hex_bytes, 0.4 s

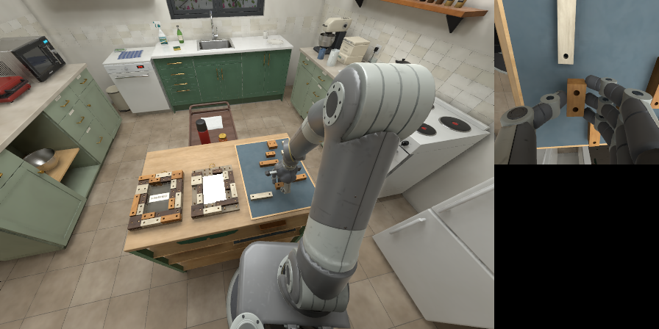R 177 730 459, -1 100 8, -17 -8 98, 25, tips 0 -26 176, 30 21 178, 0 22 178, -30 21 178. Base. Camera 815, 0 78 63, 100 0 0

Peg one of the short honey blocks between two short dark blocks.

C069EB7DE80180A7F4EFE8008008008007F27F4800800800800800800800800800
